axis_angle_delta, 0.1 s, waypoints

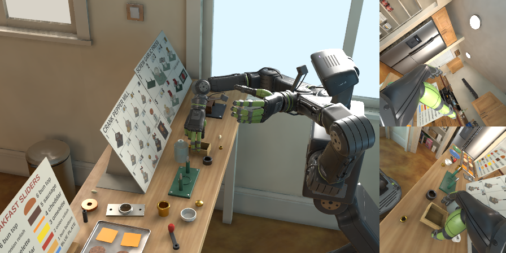R 521 -170 46, -6 0 -100, 4 100 0, 78, tips 15 1 124, 23 93 125, 6 93 125, -10 40 66, -22 39 59. L 321 252 536, 98 12 17, 13 -99 -9, 96, tips 15 12 123, 21 -106 124, 4 -106 125, -13 -107 122, -28 -104 102. Base. Camera 147 1515 1291, 20 -80 -56, -97 -24 1

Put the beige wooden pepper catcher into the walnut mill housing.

right position: -0.1 0.0 -1.6; rotation: 0.03 -0.87 -0.49 0.1; gripper: 7.8; thumb: 0.0 0.0 0.0; index: 0.0 0.0 0.0; middle: 0.0 0.0 0.0; ring: 0.0 0.0 -0.1; little: 0.1 -0.1 0.0
left position: 0.0 0.1 0.0; rotation: -0.24 -0.97 -0.01 0.1
base: -0.1 0.0 0.0
